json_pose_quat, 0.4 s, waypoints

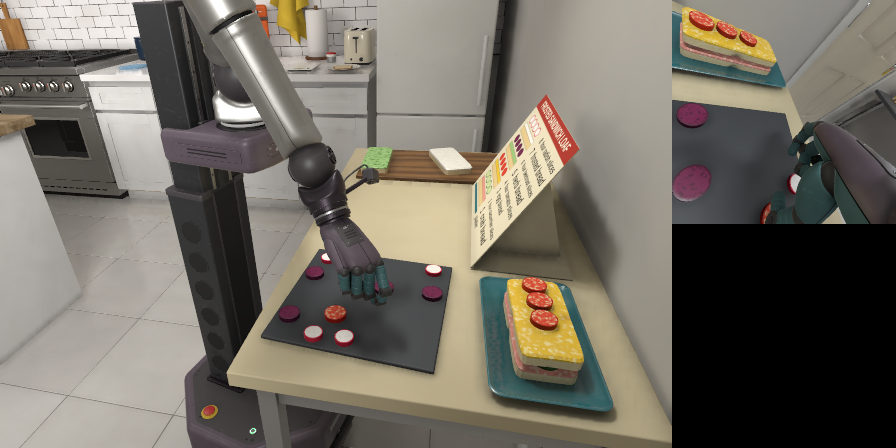R 444 -248 59, 0 0 -100, 87 -50 0, 30, tips 16 16 107, 16 78 108, 6 43 74, -10 41 66, -22 39 59. Base. Camera 683 -800 522, -40 78 -47, 90 44 -4
{"arm": {"position": [0.444, -0.248, 0.059], "rotation": [0.001, 0.866, 0.500, 0.000], "gripper": 0.030, "thumb": [0.016, 0.016, 0.107], "index": [0.016, 0.078, 0.108], "middle": [0.006, 0.043, 0.074], "ring": [-0.010, 0.041, 0.066], "little": [-0.022, 0.039, 0.059]}, "base": [0.000, 0.000, 0.000]}

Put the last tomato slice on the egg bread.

{"arm": {"position": [0.395, -0.257, 0.037], "rotation": [0.000, 0.866, 0.500, -0.001], "thumb": [0.016, 0.015, 0.107], "index": [0.016, 0.077, 0.108], "ring": [-0.010, 0.041, 0.065], "little": [-0.021, 0.039, 0.059]}}
